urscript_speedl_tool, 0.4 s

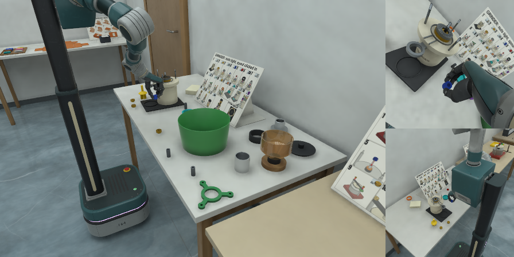R -215 482 1256, 1 100 -2, 81 1 59, 13, tips 15 32 124, 24 60 126, 6 61 125, -10 40 58, -21 40 53. Base. Camera 1333, -2 48 88, 100 4 0

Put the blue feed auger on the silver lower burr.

speedl(in_tool([0.038, 0.051, -0.225, 0.02, 0.02, -0.13]), a=5)
rq_move(255)
set_thumb([0.000, 0.004, -0.001])
set_index([0.000, -0.004, -0.002])
set_middle([-0.001, -0.003, 0.000])
set_ring([0.000, 0.002, -0.003])
set_little([-0.001, 0.002, -0.003])
set_base([0.000, 0.000, 0.000])
